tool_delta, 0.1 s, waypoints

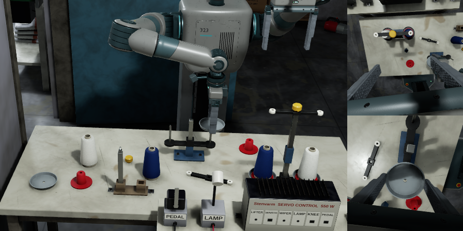R 185 1011 1687, 0 100 0, 1 0 100, 96. L 385 631 1553, 0 100 0, -100 0 -9, 128. Base. Camera 1169, 2 50 86, 100 -4 0

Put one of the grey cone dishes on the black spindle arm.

R500498506500500500497 L500500500500500500500 B500501500
